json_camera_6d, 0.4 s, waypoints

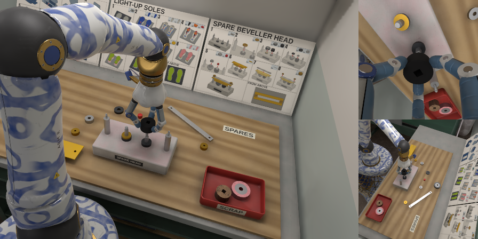R -91 9 820, -12 73 67, 96 -9 27, 38, tips 0 -27 146, 23 13 146, -24 14 146. Base. Camera 721, 13 -73 -67
{"arm": {"position": [-0.091, 0.009, 0.820], "rotation": [-0.258, -0.679, 0.687, 0.958, -0.088, 0.273], "gripper": 0.038, "thumb": [0.000, -0.027, 0.146], "index": [0.023, 0.013, 0.146], "middle": [-0.024, 0.014, 0.146]}, "base": [0.000, 0.000, 0.000]}

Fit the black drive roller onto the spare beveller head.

{"arm": {"position": [-0.093, 0.015, 0.828], "rotation": [-0.258, -0.684, 0.683, 0.958, -0.087, 0.275], "gripper": 0.023, "thumb": [0.000, -0.008, 0.138], "index": [-0.001, -0.002, 0.133], "middle": [-0.001, 0.001, 0.134]}, "base": [0.000, 0.000, 0.000]}
